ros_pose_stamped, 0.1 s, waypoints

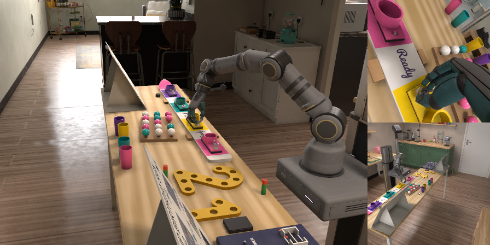R 383 -386 51, -20 -9 -98, 90 37 -22, 19, tips 12 23 105, 18 54 105, 3 55 105. Base. Camera 844 947 589, -27 -89 -36, -96 28 2
pose: {position: {x: 0.3832, y: -0.3864, z: 0.0510}, orientation: {x: -0.555, y: -0.825, z: 0.091, w: 0.059}}
gripper: {position: 0.0186}
thumb: {thumb_x: 0.0124, thumb_y: 0.0234, thumb_z: 0.1047}
index: {index_x: 0.0179, index_y: 0.0541, index_z: 0.1054}
middle: {middle_x: 0.0034, middle_y: 0.0552, middle_z: 0.1054}
base: {forward: 0.0000, left: 0.0000, turn_left: 0.000}

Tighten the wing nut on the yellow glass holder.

pose: {position: {x: 0.3845, y: -0.3866, z: 0.0516}, orientation: {x: -0.714, y: -0.697, z: 0.054, w: 0.050}}
gripper: {position: 0.0178}
thumb: {thumb_x: 0.0130, thumb_y: 0.0246, thumb_z: 0.1041}
index: {index_x: 0.0183, index_y: 0.0542, index_z: 0.1054}
middle: {middle_x: 0.0033, middle_y: 0.0547, middle_z: 0.1052}
base: {forward: 0.0000, left: 0.0004, turn_left: 0.000}
